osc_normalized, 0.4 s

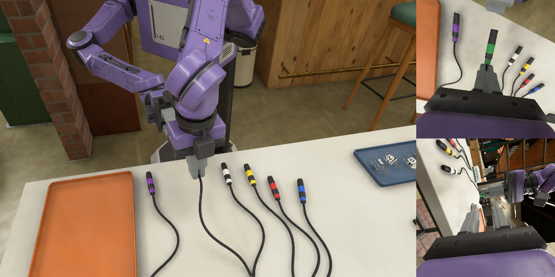R 519 305 86, 56 83 0, 0 0 100, 32. L 579 402 83, -1 -1 -100, -83 56 0, 4. Camera 898 625 524, -63 -39 -67, -54 84 1

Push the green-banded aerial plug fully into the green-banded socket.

[-0.163, -0.416, 0.071, -0.002, 0.000, -0.031, 0.33, 0.004, 0.042, -0.322, 0.000, 0.000, 0.000, 1.00]
